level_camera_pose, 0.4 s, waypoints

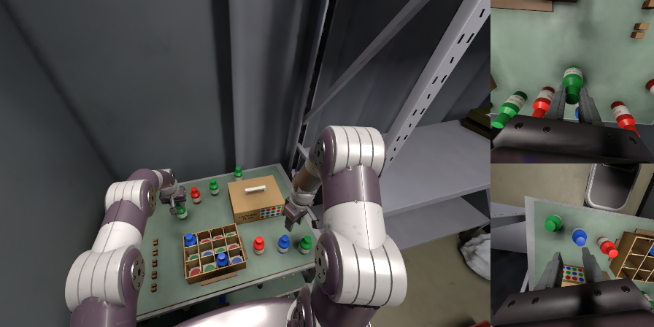R 175 678 398, 0 100 0, -81 0 -58, 38. L -294 769 542, -2 98 18, -99 0 -14, 26. Base. Camera 879, 0 69 73, 100 0 0
R544669350500600500419500442038 L426692386498598518401500486026 B500500500

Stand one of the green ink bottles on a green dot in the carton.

L426691386498598518401500486021
